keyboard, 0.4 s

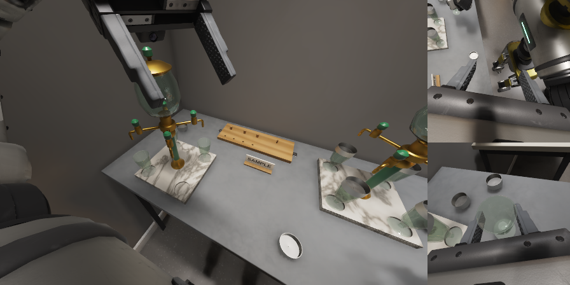R 572 399 -6, 83 56 3, 3 0 -100, 54. L -21 54 153, 46 71 -53, -76 0 -65, 80. Base. Head 25 43. Camera 510, 0 68 73, 100 0 0

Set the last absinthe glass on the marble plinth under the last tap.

R> a77 r3 w63 q15 x6
